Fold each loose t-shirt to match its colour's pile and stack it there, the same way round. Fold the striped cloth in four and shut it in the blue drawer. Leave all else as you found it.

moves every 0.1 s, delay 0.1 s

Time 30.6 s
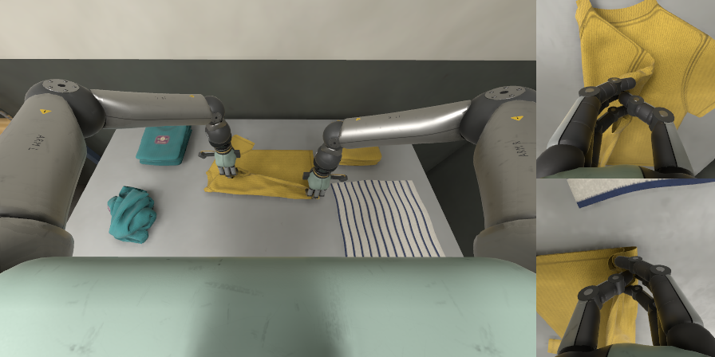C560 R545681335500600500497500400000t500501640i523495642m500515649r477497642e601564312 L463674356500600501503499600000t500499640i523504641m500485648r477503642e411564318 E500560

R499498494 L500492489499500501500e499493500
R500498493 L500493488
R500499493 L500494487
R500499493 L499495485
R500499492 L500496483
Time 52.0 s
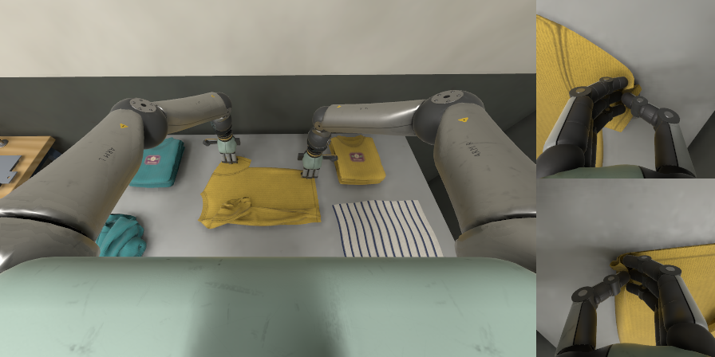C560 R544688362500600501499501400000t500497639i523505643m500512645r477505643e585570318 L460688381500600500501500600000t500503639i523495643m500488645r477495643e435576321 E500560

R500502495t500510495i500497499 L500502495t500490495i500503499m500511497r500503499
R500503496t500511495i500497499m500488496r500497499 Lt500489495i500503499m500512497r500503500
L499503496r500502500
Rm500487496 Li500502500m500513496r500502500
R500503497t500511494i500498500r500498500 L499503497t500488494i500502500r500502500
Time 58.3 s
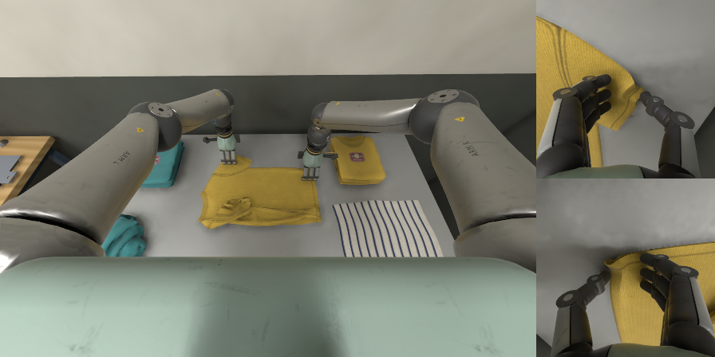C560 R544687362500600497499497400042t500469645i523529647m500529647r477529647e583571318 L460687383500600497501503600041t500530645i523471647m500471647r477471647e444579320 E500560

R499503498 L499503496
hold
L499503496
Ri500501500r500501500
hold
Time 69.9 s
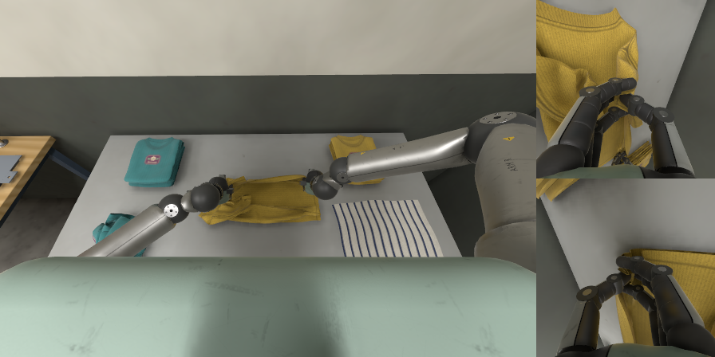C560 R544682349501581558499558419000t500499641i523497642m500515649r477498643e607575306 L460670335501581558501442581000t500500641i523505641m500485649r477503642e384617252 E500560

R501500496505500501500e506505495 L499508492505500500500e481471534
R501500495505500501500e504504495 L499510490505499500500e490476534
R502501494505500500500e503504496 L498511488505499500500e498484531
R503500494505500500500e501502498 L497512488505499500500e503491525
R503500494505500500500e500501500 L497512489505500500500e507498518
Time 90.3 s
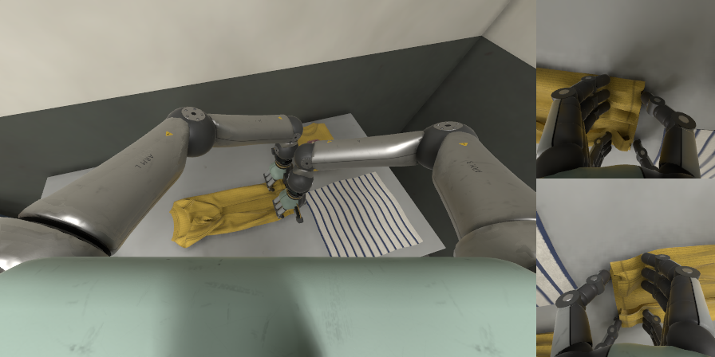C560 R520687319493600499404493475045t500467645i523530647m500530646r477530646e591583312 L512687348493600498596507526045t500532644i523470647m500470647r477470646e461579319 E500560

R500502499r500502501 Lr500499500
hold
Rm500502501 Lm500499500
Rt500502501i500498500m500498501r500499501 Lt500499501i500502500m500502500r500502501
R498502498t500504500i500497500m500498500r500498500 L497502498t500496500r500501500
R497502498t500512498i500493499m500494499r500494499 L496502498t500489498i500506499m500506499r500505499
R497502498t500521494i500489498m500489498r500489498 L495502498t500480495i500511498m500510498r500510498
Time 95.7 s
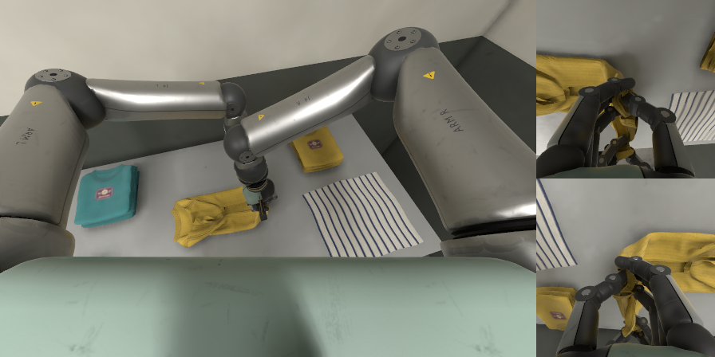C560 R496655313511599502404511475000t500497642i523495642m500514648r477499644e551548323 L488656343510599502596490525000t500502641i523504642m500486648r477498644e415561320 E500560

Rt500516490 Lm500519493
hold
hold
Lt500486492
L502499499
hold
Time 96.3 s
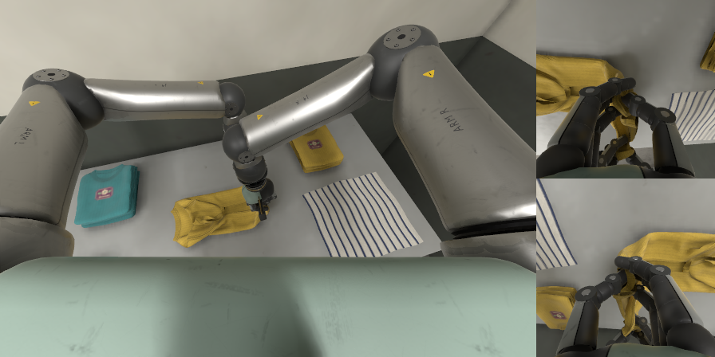C560 R496656312510599502404511474000t500497642i523495642m500514648r477499643e551548323 L488656343510599502596490525000t500502641i523504642m500486648r477498644e415561320 E500560

Lr500506497
hold
hold
B499503500
B496513500
R500499498 B493526500
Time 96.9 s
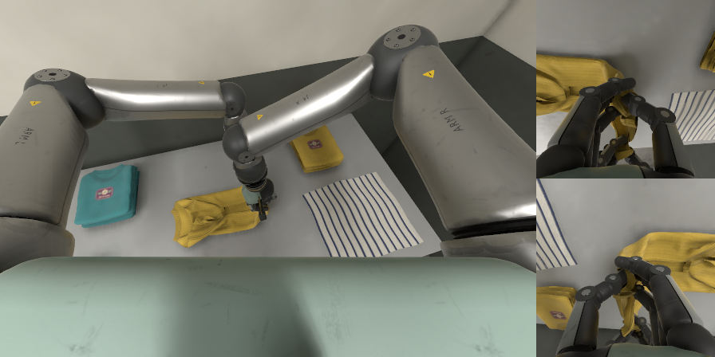C560 R496656312510599502404510474000t500497642i523495642m500514648r477499643e549548322 L488656343510599502596490525000t500502641i523504642m500486648r477498644e413561319 E500560

L496499498 B489539500
B487549500
B485556500
B484556500
B484555500
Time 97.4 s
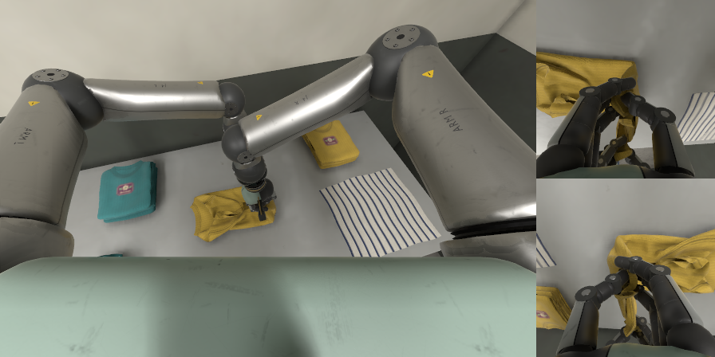C560 R496656312511599502404511474000t500497642i523495642m500514648r477499643e548548322 L488656343510599502596490525000t500502641i523504642m500486648r477498644e412561319 E500560

B487549500
B489541500
R503500500 B492529500
B495515500
hold
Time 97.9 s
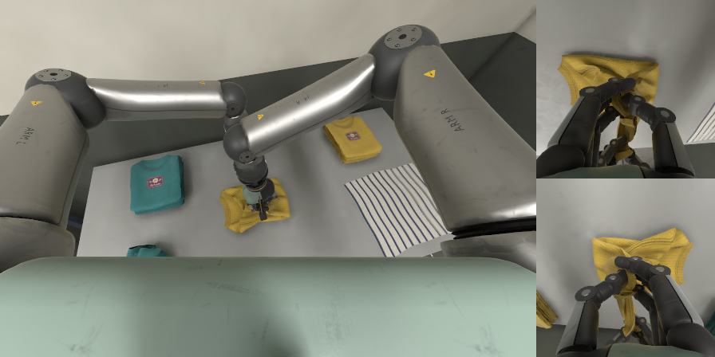C560 R497656313511599502404511474000t500497642i523495642m500514648r477499643e553548323 L489656343511599502596489525000t500502641i523504642m500486648r477498644e417561320 E500560

hold
hold
hold
hold
hold
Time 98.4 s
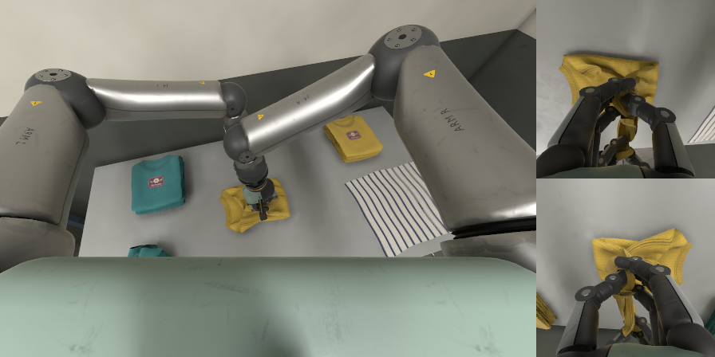C560 R496656312510599502404510475000t500497642i523495642m500514648r477499643e550548323 L488656343510599502596490525000t500502641i523504642m500486648r477498644e414561320 E500560

hold
hold
hold
R496502498 L496502497
R489504496501500499500 L489504495501500499500
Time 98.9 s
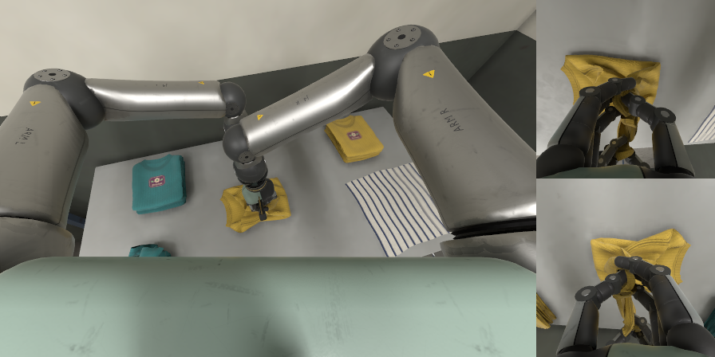C560 R496656312510599502404511475000t500497642i523495642m500514648r477499643e550548323 L488656343510599502596490525000t500502641i523504642m500486648r477498644e414561320 E500560

R484506495501500498500 L484506495501500498500
R483508495501500497500 L482508495501499497500
R483510495501500497500 L483510494501499497500
R483512495501500498500 L484512494501500497500
R485513495501500498500 L485513494501500497500i500501500
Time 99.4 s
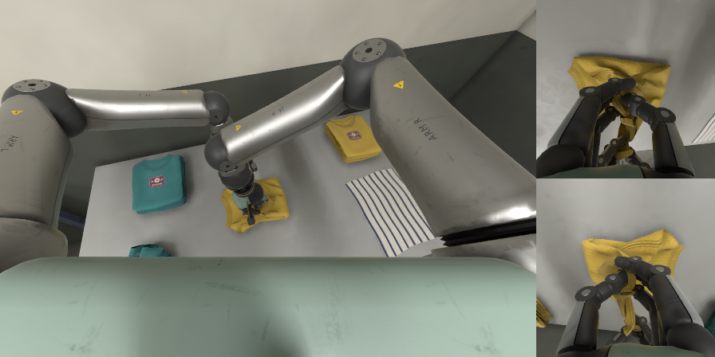C560 R487661310515599503404515475000t500497642i523495642m500514648r477499643e537553320 L479661341514599504596485526000t500502641i523504642m500486648r477498644e403565315 E500560

R486514495501500498500 L485514494501500498500
R487516495501500498500 L487515495501500498500
R488517495 L488517495
R490516496501500499500 L489517496500500499500
R492515497501500499500 L492516496501500499500
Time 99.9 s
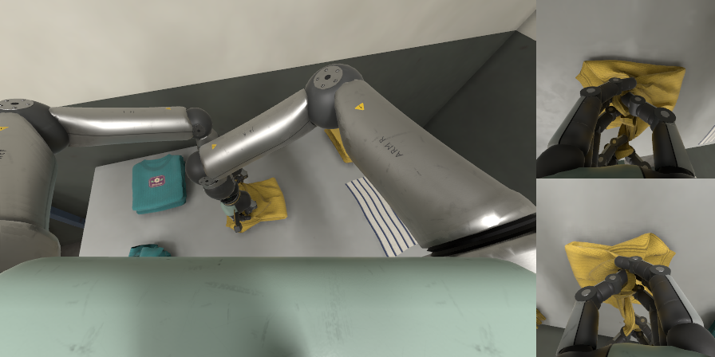C560 R480670308518598504405519475000t500497642i523495642m500514648r477499643e526560316 L472670338518598505595481525000t500502641i523505642m500486648r477498644e396569309 E500560

R494515497501500499500 L494514496501500499500
R496513497 L495512497
R498507497 Lt500485492
L500501499
L501499499m500520492
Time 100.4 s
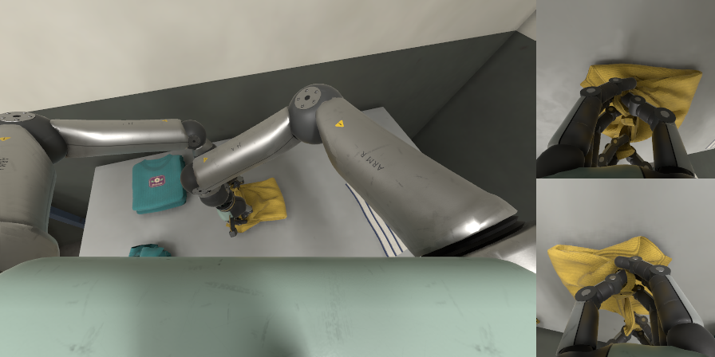C560 R477676308520598505405521475000t500497642i523495642m500514648r477499643e522565314 L469676337519598505595480525000t500502641i523505642m500486648r477498644e394572307 E500560

Lt500485491r500506497
hold
hold
hold
R500501499500500501500 L500501499
R499503499500500502500 L499504499500500501500
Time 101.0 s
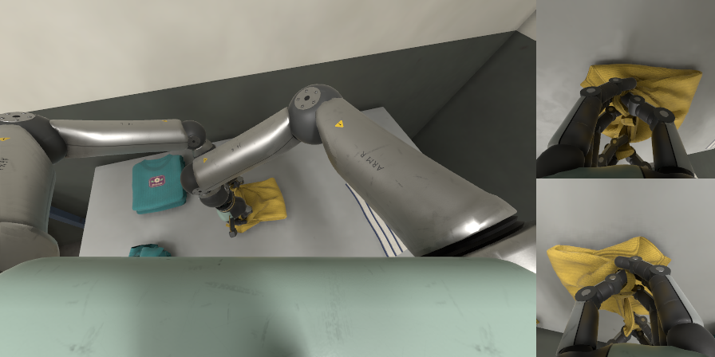C560 R477676308519598505405520475000t500497642i523495642m500514648r477499643e522565314 L469676337519598505595480525000t500501641i523505642m500486648r477498644e394572307 E500560

R498505498500500502500 L498505499499500502500
R498504498499500502500 L498504498499499502500
R498503499499500502500e505509501 L498503498499499502500
R498503499500500502500e507511501 L498503498500500502500
R499502498500500502500 L498502499500500502500
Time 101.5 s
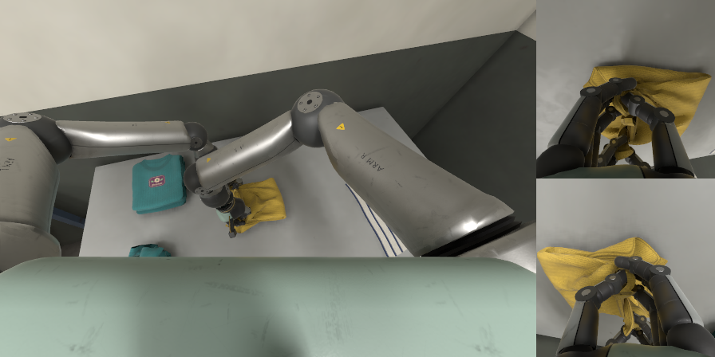C560 R475679307516599504405516475000t500497642i523495642m500514648r477499643e524568315 L467679337516599504595483526000t500501641i523505642m500486648r477498644e395573308 E500560

R498500498500500503500t500516491 L498501498499500502500
R497500498t500511494i500503501m500484494r500499499 L497500498499500502500t500491495i500497501m500517494r500503499
R498500498499500502500t500501500i500509504m500490497r500505502 L497499498500500502500t500501500i500491503m500511496r500498501
R498500498499500502500t500490503i500517505m500498499r500512504 L497499498500500502500t500511503i500484505m500503498r500490503
R498499498499500502500t500492503i500511504m500495498r500509503 L498499498499500502500t500509504i500489504m500506498r500493503
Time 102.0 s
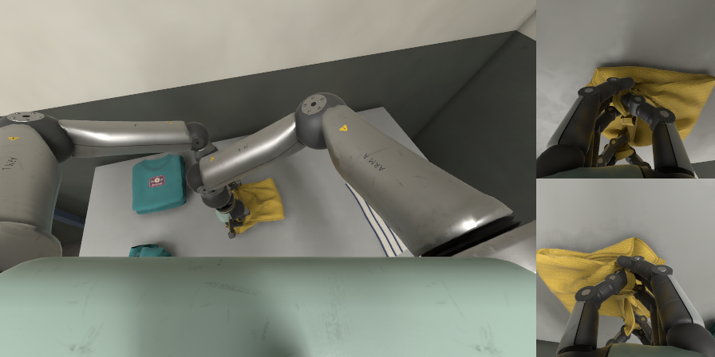C560 R473679307512599503404512474001t500494643i523503645m500513648r477504645e526569315 L465679337513599503596487526000t500504642i523497644m500487648r477495645e396573309 E500560

R497499498500500502500t500489503i500510502m500499498r500511502 L498499498499500502500t500512503i500491502m500502498r500491502
R497499498500500502500t500494502i500503501m500498499r500504501 L497499498500500502500t500508502i500496501m500501499r500497501
R498499498500500502500t500495500i500505500m500503500r500505500 L497499498500500502500t500506501i500495501m500496500r500496500
R498499498500500502500t500499500i500502500m500501501r500501500 L497499498499500502500t500501500i500498500m500498500r500500499
R497499498499500502500t500497499i500505499m500505500r500503499 L498499498499500502500t500503499i500496499m500495500r500496499
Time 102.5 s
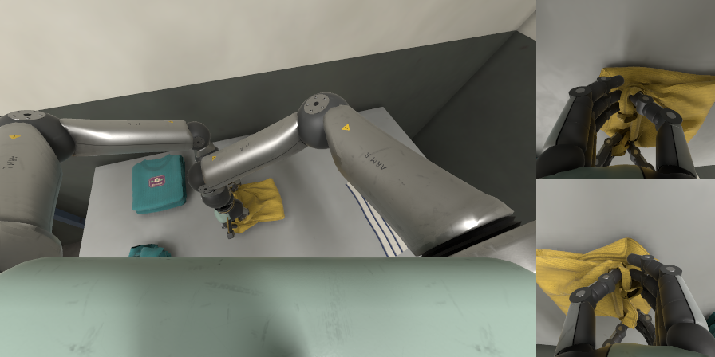C560 R471679306508600503404509474010t500485645i523513647m500512647r477513647e527569315 L463679336509600502596491526010t500515646i523487647m500488647r477487647e397573309 E500560

R497499498499500502500t500499500i500501500m500502500r500501500 L498498498500500502500t500500499i500499500m500499500r500499500
R497499498500500502500t500496500i500504500m500505500r500504500 L497498498500500502500t500503500i500496500m500496500r500496500
R497499498500500502500t500498500i500502500m500502500r500502500 L496498498500500502500t500502500i500498500m500498500r500498500
R496498498499500502500t500495500i500505500m500504500r500504500 L496498498499500503500t500505500i500495500m500495500r500495500
R496497498499500503500t500499500i500501500m500501500r500501500e505505501 L496497498499500503500t500502500i500498500m500498500r500498500
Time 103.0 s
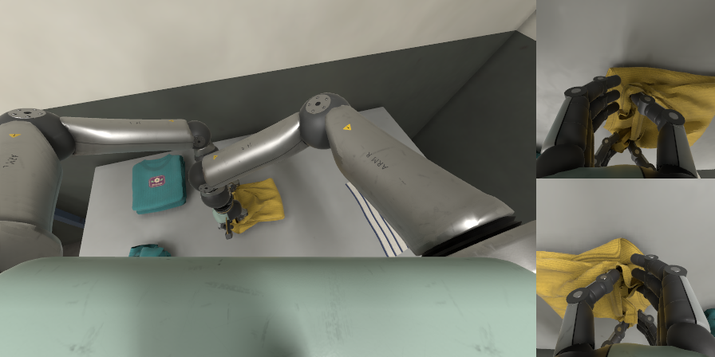C560 R469679306505600501404505474018t500482645i523517646m500517647r477517646e528570316 L460679335505600501596495526017t500518645i523484646m500483646r477483646e397572310 E500560

R497497498t500496500i500504500m500504500r500504500e506505501 L498497498500500502500t500504500i500496500m500496500r500496500
R498497498500500502500t500499500i500501500m500502500r500501500 L498497498500500502500t500502500i500498500m500498500r500498500
R498496498500500502500t500495500i500504500m500505500r500505500 L498496498499500502500t500505500i500495500m500495500r500495500
R499495499500500502500t500499500i500501500m500501500r500501500 L499495498499500502500t500502500i500498500m500499500r500499500
R500493499500500502500t500496500i500504500m500504500r500504500 L500493499t500504500i500496500m500496500r500496500
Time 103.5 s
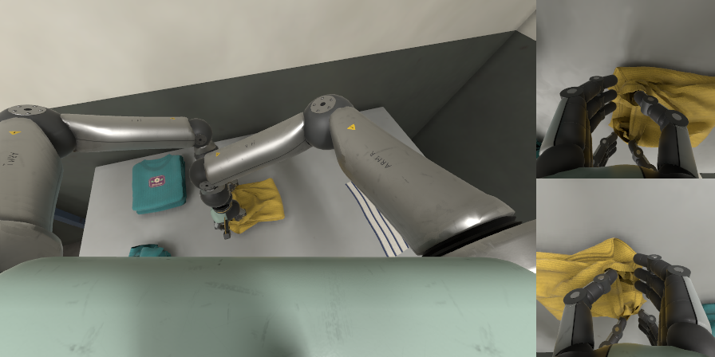C560 R467677305501600501403501474026t500478645i523521647m500521647r477521647e530571316 L459677335501600500596499526027t500523645i523479647m500479646r477479647e398571311 E500560

R501490499t500499500i500501500m500501500r500501500 L501490499500500501500t500502500i500499500m500498500r500499500
R502486499t500496500i500504500m500504500r500504500 L502486499t500505500i500496500m500495500r500495500
R503484499t500499500i500501500m500501500r500501500 L503483500t500502500i500499500m500499500r500499500
R503482499t500496500i500504500m500504500r500504500 L502482500t500504500i500496500m500496500r500496500
R503482500t500499500i500501500m500501500r500501500 L503482499t500501500i500498500m500499500r500499500
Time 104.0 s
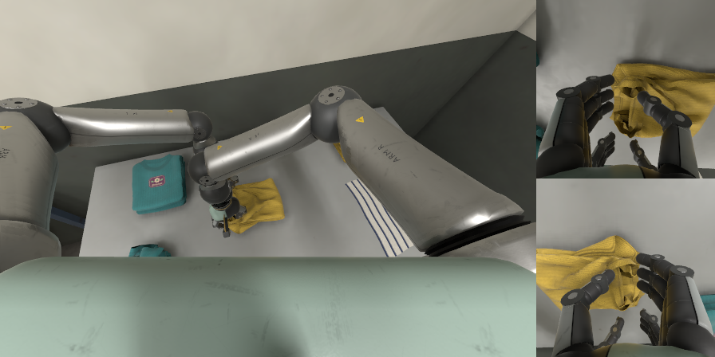C560 R467670305500600501403500474032t500475645i523524647m500524647r477524647e532567318 L459670335501600500596499526034t500527645i523475647m500475647r477475647e397567311 E500560

R503484500t500496500i500504500m500504500r500504500 L503484499t500504500i500495500m500496500r500495500
R504488500t500499500i500501500m500501500r500501500 L504487500t500501500i500499500m500499500r500499500
R504491500t500496500i500504500m500503500r500504500 L505490501t500504500i500496500m500496500r500496500
R506493501499500501500t500499500i500501500m500500499r500501500 L507493500500500501500t500502500i500499500m500499500r500499500e509494506
R509494501t500496500i500504500m500504500r500504500 L509495501499500502500t500504500i500497500m500496500r500497500e512493508
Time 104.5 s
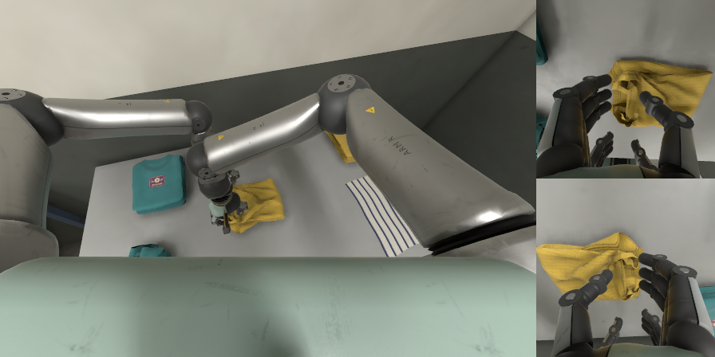C560 R469664306499600500403499474039t500471645i523528647m500528647r477528647e535563320 L461664335500600500596500526042t500531645i523471647m500471647r477471647e399563312 E500560

R512494502500500501500t500499500i500501500m500501500r500501500 L511494502t500501500i500499500m500499500r500499500e514491509
R513495502500500502500t500496500i500504500m500504500r500503500 L513494503500500501500t500503500i500497500m500497500r500497500
R515495503t500499500i500501500m500501500r500501500 L515495503500500502500t500501500i500499500m500499500r500499500
R517495503499500501500t500496500i500504500m500504500r500504500 L517495503t500503500i500497500m500497500r500497500e520494510
R518496504499500501500t500499500i500501500m500501500r500501500 L519495504500500501500t500501500i500499500m500499500r500499500e523487511
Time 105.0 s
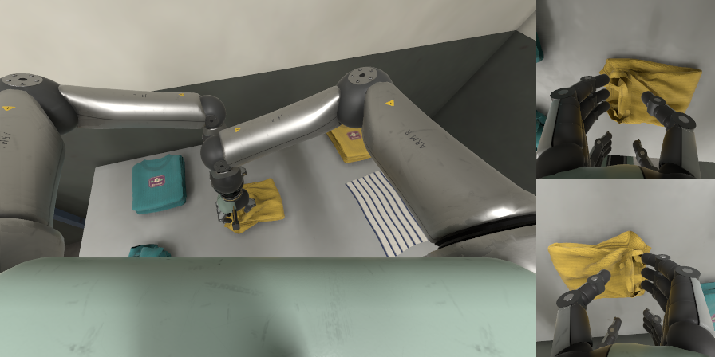C560 R476661307497600499403497474045t500468645i523531647m500531647r477531647e545561322 L468662337497600499596503526047t500533645i523468647m500468647r477468647e407560317 E500560

R520497504500500501500t500496500i500503500m500503500r500503500 L521496505500500501500t500503500i500497500m500497500r500497500
R522497504500500501500t500499500i500501500m500501500r500501500e523495503 L522496505500500502500t500502500i500499500m500499500r500499500
R524497505500500502500t500496500i500503500m500503500r500503500e528493503 L523497505t500503500i500497500m500498500r500497500
R525497506t500499500i500501500m500501500r500501500 L525498505500500501500t500502500i500499500r500499500e528497508
R526498506499500501500t500497500i500503500m500503500r500503500 L526498505499500501500t500502500i500498500m500498500r500498500e531496508
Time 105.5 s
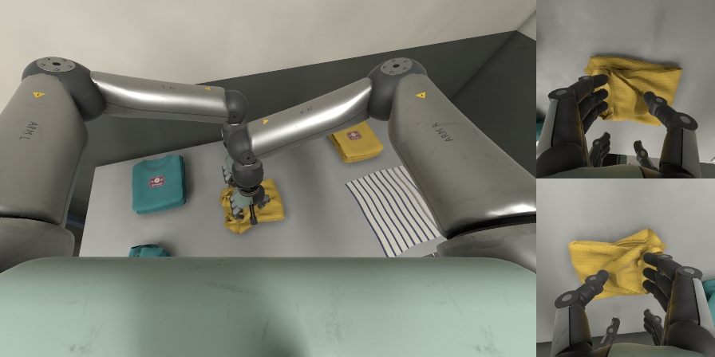C560 R488660310494600499404494474051t500465645i523534647m500534647r477534647e558558323 L480660340495600498596505526052t500536645i523466647m500466647r477466647e421556322 E500560

R525499506499500501500 L525497506t500502500m500498500e530493507
R516500503 L516499503500500501500
R505499500 Li500499500r500499500
hold
hold
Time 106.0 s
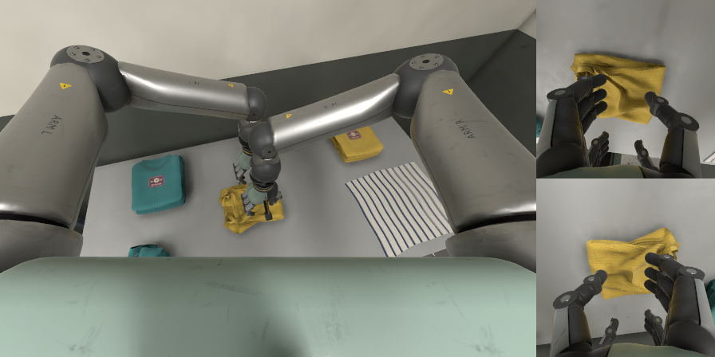C560 R494660312493600498404493474055t500463645i523536647m500536647r477536647e565558323 L486660342493600498596507526055t500537645i523465647m500464647r477465647e429554323 E500560

hold
hold
hold
R500499500
hold
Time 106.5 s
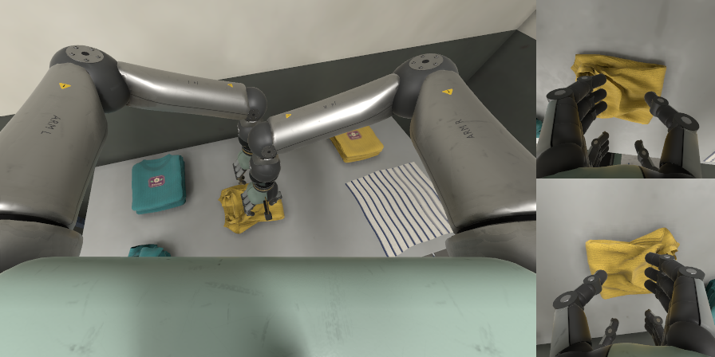C560 R494659312493600498404493474055t500463645i523536647m500536647r477536647e565558323 L486660342494600498596507526055t500537645i523464647m500464647r477465647e429554323 E500560

hold
hold
hold
R506502500i500499500 L505502500
R511505501500500501500t500500499m500499500r500499500 L510505502500500501500t500499500
R514507501 L513507503i500501500m500501500r500501500
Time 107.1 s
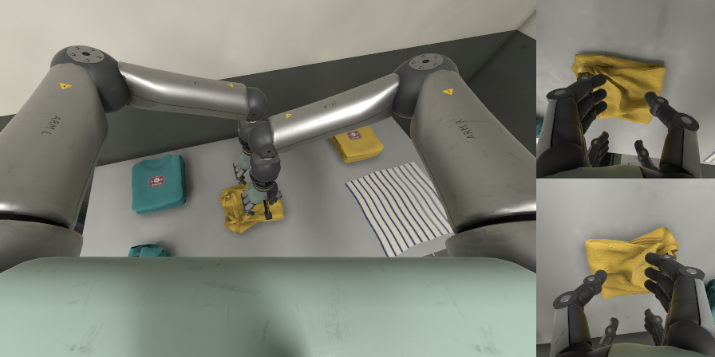C560 R496660313493600498404493474055t500463645i523536647m500536647r477536647e568558323 L488660343494600498596507526055t500537645i523464647m500464647r477464647e432555324 E500560

R516508502500500501500t500501500i500498500m500498500r500498500 L515508503500500501500t500498500i500502500m500502500r500502500
R516510502500500501500t500503500m500499500 L515510503500501502500t500497500
R516512502500500502500t500501500m500499500 L515511503t500499500
R515513502t500502500i500499500m500499500r500499500 L514512503500500501500t500498500i500501500m500501500r500501500
R514514501499500502500t500505499i500497499m500497499r500497499 L513514502500500502500t500494499i500503500m500503500r500503500
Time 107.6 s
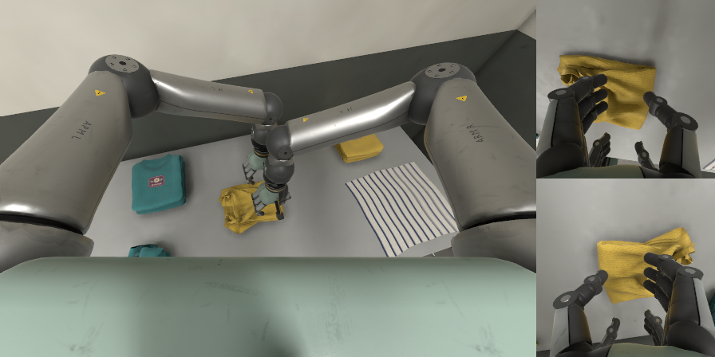C560 R504666315490600498404490474052t500465645i523534647m500534647r477534647e577562321 L495666345491600498596510525052t500535645i523466647m500466647r477466647e443560324 E500560

R512515501t500501500i500499500m500499500r500499500 L511515502500500502500t500499500i500501500m500501500r500501500
R510515502500500501500t500503500i500498500m500498500r500498500 L509515502t500496500i500502500m500502500r500502500
R508516501500500501500t500500501m500499500 L507515501500500501500t500501500r500501500
R506517500t500502500 L506516501t500501500
R504516500500500501500t500499500m500499500 L505516500500500501500t500501500
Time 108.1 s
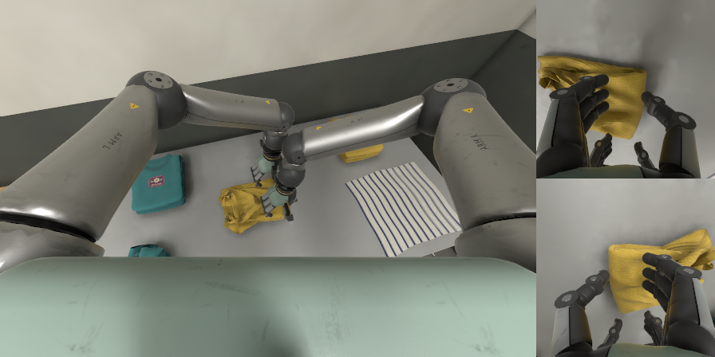C560 R510675316488599497404488474047t500467645i523532646m500532646r477532646e583568319 L501675346488599497596513525047t500532645i523468647m500468647r477468647e453566323 E500560

R503515500 L503515500
R503513500500500501500t500499500 L502513499
R502511499e499504499 L501511500
R501506499e499501500
L500501498
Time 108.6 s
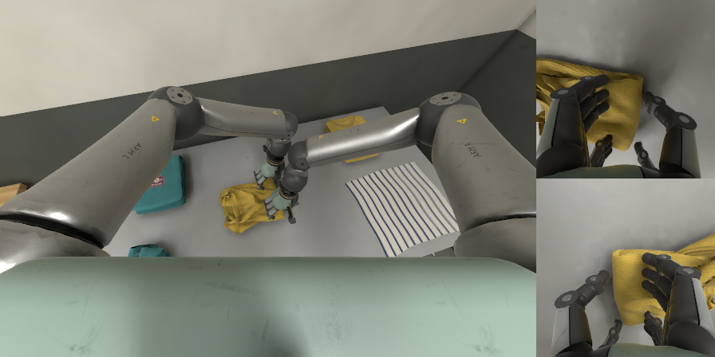C560 R511683316486599497404486474047t500467645i523531646m500531646r477532646e583571318 L503683347487599496596514525047t500533645i523468647m500468647r477468647e457571321 E500560

L499499499
hold
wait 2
R499499499 L499499499
R498499499 L498499499
hold
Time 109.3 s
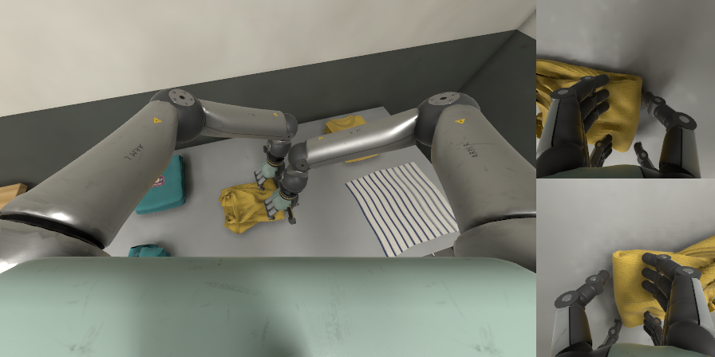C560 R511683316486599497404486474047t500467645i523531646m500531646r477532646e583571318 L502683347487599497596513525047t500533645i523468647m500468647r477468647e457571321 E500560

hold
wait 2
R500500499 L499500498
R499501499 L499501498
R499502499 L499502499
R499502499 L499502499
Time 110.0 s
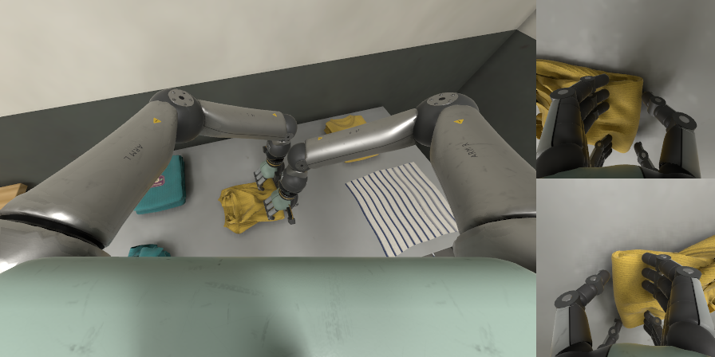C560 R511683316486599497404486474047t500467645i523531646m500531646r477531646e583572318 L502683347487599497596513526047t500533645i523468647m500468647r477468647e457571321 E500560

R499503499 L498502499
R499503499 L498503499
R499502499 L499503499
R499502499 L499502498
R499502499 L499502498
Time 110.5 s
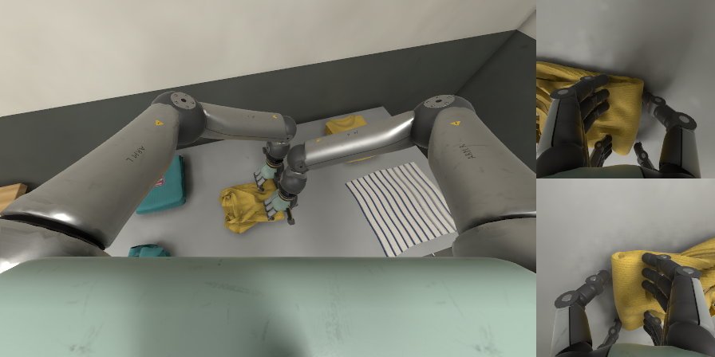C560 R510685316486599497404486474047t500467645i523531646m500531646r477531646e583573318 L502685347487599497596513525047t500533645i523468647m500468647r477468647e457572321 E500560

R499502499 L499502498
R499502499 L499502499
R499502499 L498502499
R499502499 L499502499
Lr500501500
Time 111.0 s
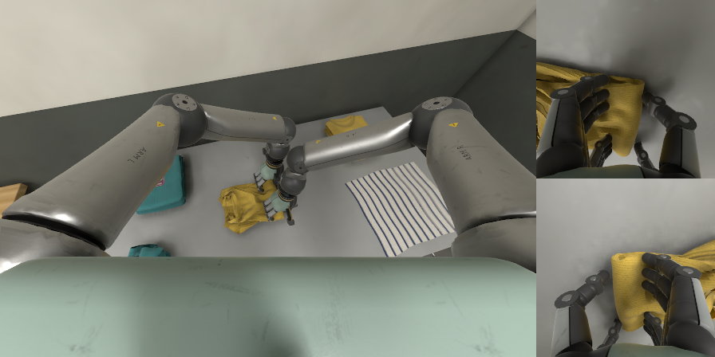C560 R510686316486599497404486474046t500467645i523531646m500531646r477531646e582574318 L502686347487599497596513526046t500533645i523468647m500469647r477468647e457573321 E500560

Rm500500501
L498502499
R499502499r500500501
L498502499500500501500
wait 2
Rm500501500
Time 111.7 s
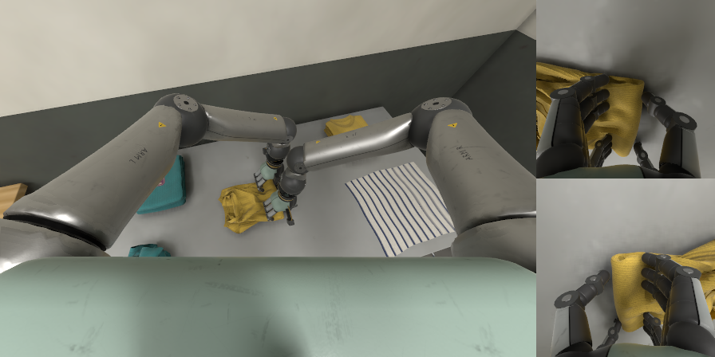C560 R510686316486599497404486474045t500467645i523531646m500530646r477530647e582574318 L502686347487599497596514525046t500532645i523469647m500469647r477469647e458573321 E500560

Rt500501500i500499500m500498500r500498500 Lt500499501i500502500m500502500r500502500
Rm500499500 Lt500498500
R498501499t500506499i500497500m500497500r500496499 L497501498t500491498i500505499m500505499r500505499
Rt500513497i500494499m500493499r500493498 L496501498t500483495i500509498m500509498r500509498
R498501499t500515497i500493499m500492499r500492499 Lt500477492i500512497m500513497r500513497
R498501499t500520494i500489498m500488498r500488498 L497500499t500480494i500511498m500512498r500512498
R499501499t500519493i500488497m500487497r500487497 L497501498t500486496i500510498m500511498r500511498
R499501499t500514495i500490498m500489498r500489498 Lt500492499i500507499m500509499r500508499
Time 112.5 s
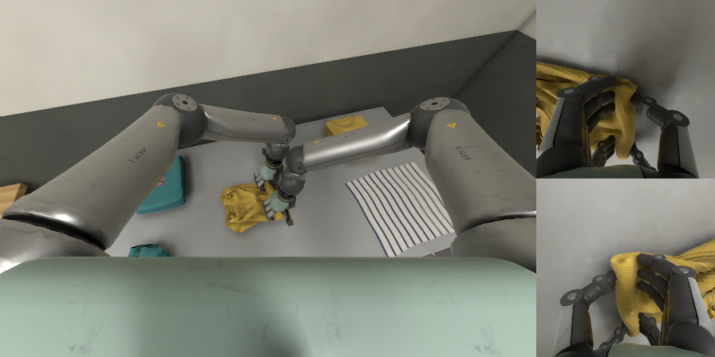C560 R509686316486599497405485474019t500485641i523521645m500521645r477521645e582574318 L501686347486599496596514525013t500511639i523482644m500480644r477481644e457573321 E500560

R499502499t500508498i500493499m500492499r500492499 L499500499t500496501i500505500
R499502499t500503501i500496500 L498501499t500499501i500502500r500504500
R499501499 Lt500499501i500502501m500507500
Ri500497500m500494500r500496500 L498501499
R499502499t500506498i500496499m500494499r500495499 L497501499t500496499i500503500m500508499r500504500
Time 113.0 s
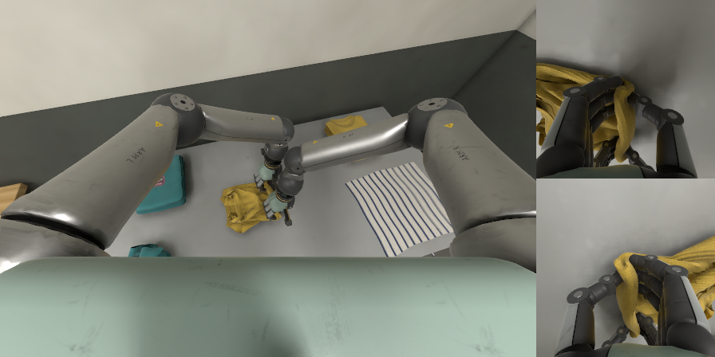C560 R508686316486599497405486474008t500490641i523514644m500515645r477514644e581574318 L500686347486599497596514525010t500510641i523486645m500482646r477485645e456573321 E500560

R499502498t500507497i500495499m500493498r500494499 L497502498t500493498i500505499m500509498r500506499
R498502498t500510496i500494499m500491498r500493498 L497501498t500490496i500506498m500510497r500507498
Rt500513494i500493498m500490497r500491497 L497501499t500487494i500507497m500512496r500508497
R498501499t500514494i500493498m500489497 L497502499t500486494i500507497m500513496r500509497
R498501498r500491498 L497501499
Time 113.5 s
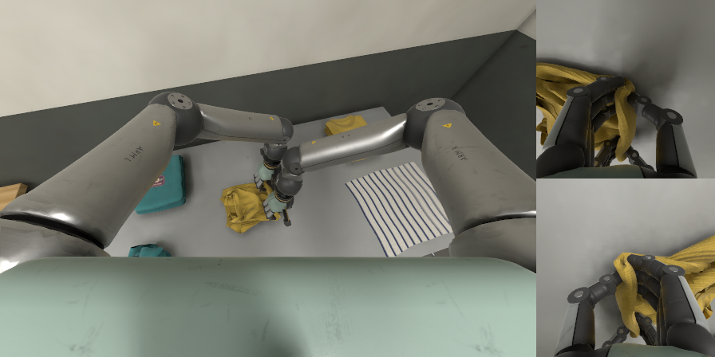C560 R507686316486599497404486474006t500490641i523511644m500514645r477511644e580574318 L499686346486599497596514525008t500509641i523490644m500483646r477488644e455573321 E500560

R498502498t500514494 L497501499i500506498
Rt500515493i500493497m500488496r500491497 L497501499t500486494m500514496
Lr500508497
Lt500486493i500506498
L498502499m500515495r500509497
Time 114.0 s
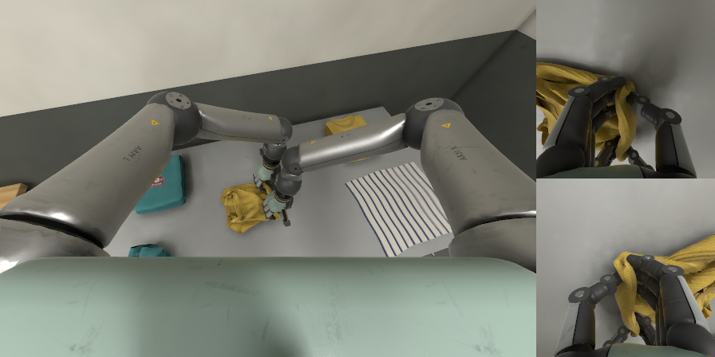C560 R507686316486599497404486474006t500490641i523510644m500514646r477510645e580575318 L499686346486599497596514525007t500508641i523492644m500483647r477489645e454573321 E500560

R500501499
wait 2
R498498498 L497497499500500499500t500486493m500514495
R498494498500501498500 L497493499500500498500r500508497
R497490499 L497490499501500498500
R497487499500500498500 L497487499501500498500
R497486498501500497500r500491497 L497485499501499498500t500487494
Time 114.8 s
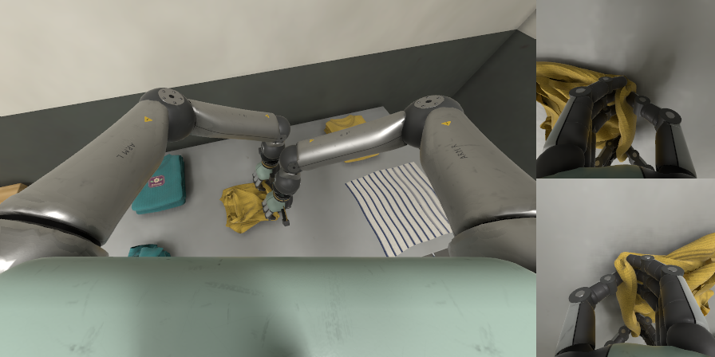C560 R506682315488599497404487475006t500491641i523510644m500514646r477510645e578572319 L498683346488599497596512525007t500508641i523493644m500483647r477490645e450570322 E500560

R497486497501500497500i500493498 L497485498501499498500
R497485498500500497500 L497484499500500497500i500504499
R497485499500500498500t500515493m500487496 L497484499500500497500m500514496
R497486498500500498500i500493497 L497486498500500498500r500507498
R498487498501500498500 L498487499501500498500t500488494
